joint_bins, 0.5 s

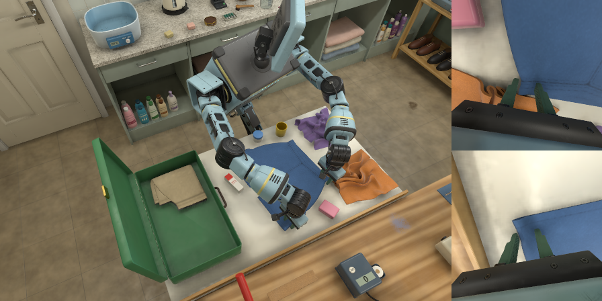R joints 130 26 -115 51 -70 79 -65, 670 -287 14, -4 1 -100, -100 6 4, 33. L joints 129 -6 -113 45 -66 80 -48, 621 -13 14, -5 0 -100, -100 9 5, 34. Torso joints 320. Base. Camera 929 -781 1240, -47 34 -81, 61 79 -3

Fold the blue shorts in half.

130 132 128 137 127 127 133 50 130 132 128 140 127 124 134 49 128 128 128 128
